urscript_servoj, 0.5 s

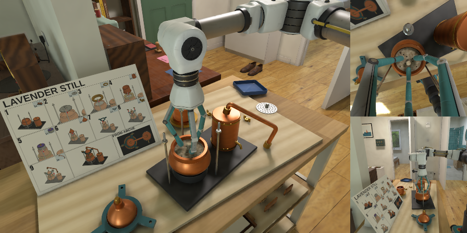R joints 103 26 -94 99 -84 88 42, 488 2 889, 0 0 -100, -86 -50 0, 34, tips 0 -23 199, 20 11 199, -20 12 199. Torso joints 265. Base. Camera 145 322 1329, 63 -51 -58, -66 -75 -7
servoj([1.8010, 0.4577, -1.6467, 1.7292, -1.4722, 1.5367, 0.7384])
rq_move(206)
set_thumb([0.000, -0.023, 0.199])
set_index([0.020, 0.011, 0.199])
set_middle([-0.020, 0.012, 0.199])
set_torso([0.265])
set_base([0.000, 0.000, 0.0000])

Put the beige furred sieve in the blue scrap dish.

servoj([1.7979, 0.4580, -1.6482, 1.7324, -1.4763, 1.5328, 0.7412])
rq_move(230)
set_thumb([0.000, -0.013, 0.199])
set_index([0.012, 0.007, 0.199])
set_middle([-0.012, 0.007, 0.199])
set_base([0.000, 0.000, -0.0002])
